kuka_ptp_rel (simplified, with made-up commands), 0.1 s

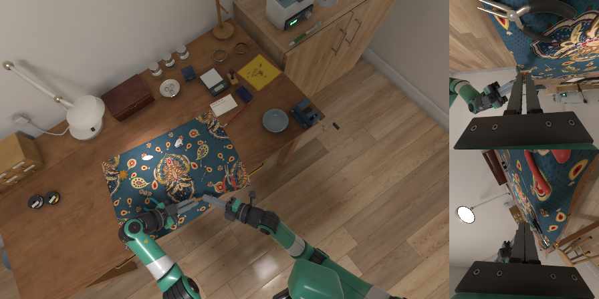R joints -22 25 100 -157 50 101, 525 92 802, 75 62 -22, -46 26 -85, 0. L joints 13 70 36 -130 107 97, 534 139 808, 7 -73 -68, 100 9 0, 6. Torso joints 95. Base. Camera 359 4 1697, 32 -7 -95, -47 -88 -10

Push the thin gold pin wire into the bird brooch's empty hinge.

R: PTP_REL {A1 0.14, A2 -0.13, A3 0.11, A4 0.18, A5 0.02, A6 -0.16}
L: GRIP(3.3)
